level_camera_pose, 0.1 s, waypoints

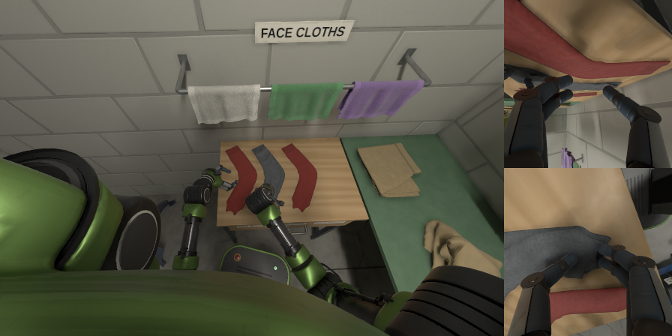R 56 815 275, 0 100 0, -43 0 -90, 29, tips 0 -24 145, 12 23 147, -12 23 146. L -98 754 384, 57 72 39, -44 -13 89, 44, tips 0 31 145, 12 -30 146, -12 -30 146. Base. Head 14 60. Camera 1637, 0 87 50, 100 0 0
R514704319500600500457500410029t500500500i500500500m500500500 L475689346557572539456487589044t500500500i500500500m500500500 B500500500 E500500

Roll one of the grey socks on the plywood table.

R514705319500600500457500410030t500500499 Lt500501500i500499500 E501500
